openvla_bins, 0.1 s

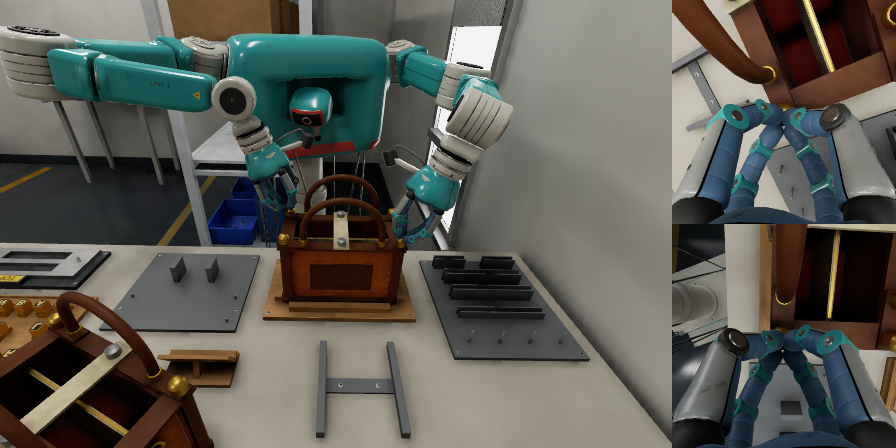R -99 -39 632, 33 80 49, -63 58 -52, 3, tips 0 -8 122, 8 0 121, 0 8 121, -11 0 122. L 123 18 552, -38 79 48, -32 -60 73, 4, tips 0 7 120, 10 0 121, 0 -10 122, -9 0 121. Base. Camera 1306, 3 -85 -53

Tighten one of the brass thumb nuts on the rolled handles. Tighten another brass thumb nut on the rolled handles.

128 128 128 129 131 130 0 128 128 128 128 128 128 128 128 128 128 128 128 128 128 128 126 131 130 0 128 128 128 128 128 128 128 128 128 128 128 128 128 128 128
